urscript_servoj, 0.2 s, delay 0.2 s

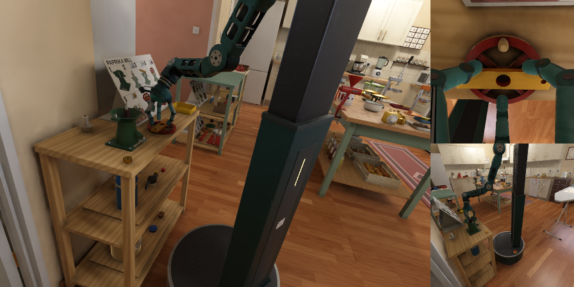R joints -7 17 63 41 -81 84, 453 114 43, 0 0 -100, 9 -100 0, 62, tips 0 -39 152, 34 20 153, -34 20 152. Torso joints 829. Base. Camera -400 632 438, 62 -66 -43, -67 -73 15
servoj([-0.1136, 0.2885, 1.0969, 0.7107, -1.4140, 1.4670])
rq_move(148)
set_thumb([0.000, -0.039, 0.152])
set_index([0.034, 0.020, 0.153])
set_middle([-0.034, 0.020, 0.152])
set_torso([0.829])
set_base([0.000, 0.000, 0.0000])

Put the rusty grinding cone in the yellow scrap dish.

servoj([-0.1765, 0.1342, 1.5471, 0.7359, -1.4524, 1.7351])
rq_move(180)
set_thumb([0.000, -0.029, 0.151])
set_index([0.024, 0.014, 0.151])
set_middle([-0.024, 0.014, 0.151])
set_base([0.000, 0.000, 0.0003])
